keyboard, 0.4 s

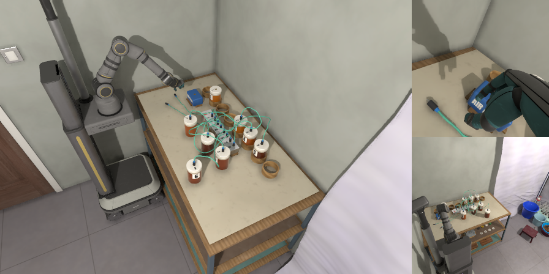R -182 1061 1441, -17 94 29, 80 -4 60, 14, tips 13 20 104, 13 58 105, 5 36 62. Base. Camera 1187, 0 73 68, 100 0 0

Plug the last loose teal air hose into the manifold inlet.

> a19 f22 w37 i13 e6 j8
